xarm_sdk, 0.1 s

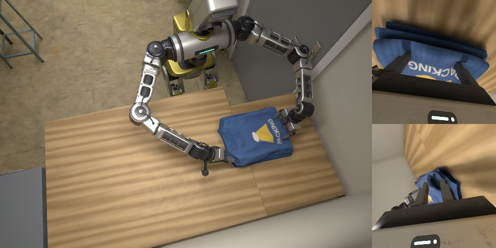R 583 -55 93, 35 73 -59, -27 -52 -81, 29. L 513 279 62, -2 -17 -98, 99 -13 0, 109. Base. Camera 748 -375 1223, -34 16 -93, 36 93 3
right.set_servo_cartesian([582.9, -54.6, 92.7, -126.0, 0.8, -26.5])
right.set_gripper_position(222)
left.set_servo_cartesian([513.4, 278.5, 61.7, 179.9, 10.1, 82.6])
left.set_gripper_position(844)
base.move(0.0, 0.0, 0.0)

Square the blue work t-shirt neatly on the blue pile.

right.set_servo_cartesian([581.5, -56.9, 98.8, -127.3, 1.7, -24.5])
left.set_servo_cartesian([512.9, 279.0, 56.8, 180.0, 10.1, 82.6])
base.move(-0.1, 0.0, 0.0)
